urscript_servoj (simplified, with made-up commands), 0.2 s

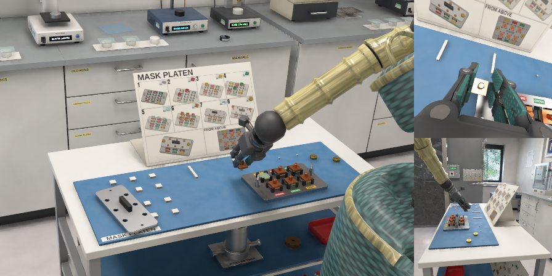R joints 132 24 44 120 -114 -55 -70, 754 -65 89, 64 -8 -76, -13 -99 -1, 29. Torso joints 572. Camera -551 823 963, 77 -45 -46, -48 -88 6
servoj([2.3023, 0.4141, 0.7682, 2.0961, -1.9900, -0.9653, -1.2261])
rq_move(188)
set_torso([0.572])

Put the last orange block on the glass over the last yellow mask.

servoj([2.3357, 0.4908, 0.7297, 2.1723, -2.0417, -0.9374, -1.2571])
rq_move(209)
